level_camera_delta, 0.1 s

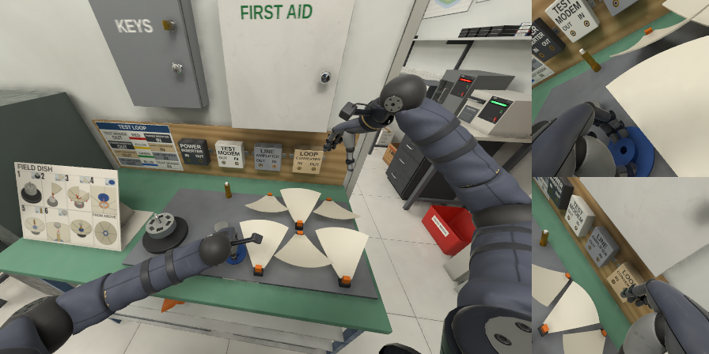R 218 279 465, 0 100 0, -30 0 95, 96, tips 15 -12 123, 21 106 124, 4 106 125, -13 107 122, -28 104 102. L -112 586 342, 8 100 3, 21 1 -98, 33, tips 15 -20 124, 24 -69 126, 7 -67 126, -10 -40 66, -21 -39 60. Base. Camera 1469, 0 61 79, 100 0 0

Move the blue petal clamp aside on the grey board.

R500500500 L500502499499500500482t502482496i499509497m499507496r500500497l500500497 B500500500
